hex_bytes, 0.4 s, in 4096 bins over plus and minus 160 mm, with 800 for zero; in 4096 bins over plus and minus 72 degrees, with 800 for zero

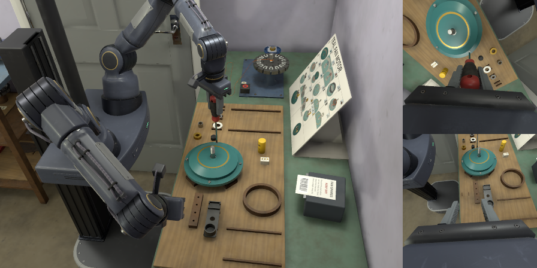R -129 746 594, 12 71 70, 99 0 -16, 50. L -3 755 985, 0 100 1, -64 0 77, 32. Base. Camera 958, -4 66 75, 100 6 0

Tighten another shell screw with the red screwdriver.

8008008008008008008AA7F67E27DB80C800C46FFF800800800
